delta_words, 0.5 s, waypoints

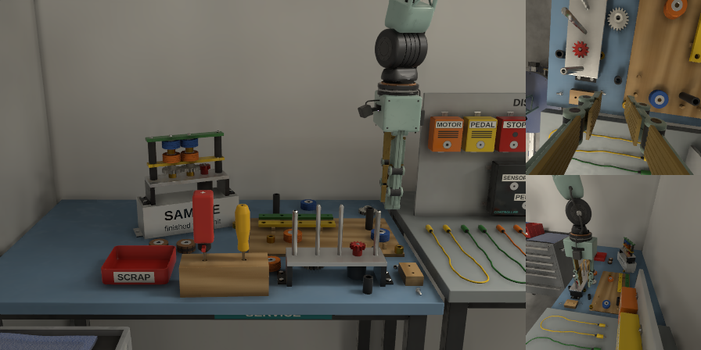R 299 419 1230, -1 100 -2, 0 2 100, 42. Camera 563, 0 29 96, 100 0 0

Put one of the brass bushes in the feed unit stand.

R right 41 down 102 away 39 tipaway 1
